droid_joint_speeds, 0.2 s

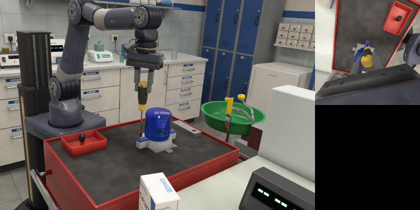R joints 5 30 54 0 96 66, 551 -45 1115, -1 0 -100, -94 -33 1, 31. Torso joints 451. Camera 1087 -727 1358, -54 78 -33, 81 59 7

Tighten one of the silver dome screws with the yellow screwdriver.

[-0.01, 0.04, -0.06, 0.00, 0.03, -2.16, 0.80, 0.000]
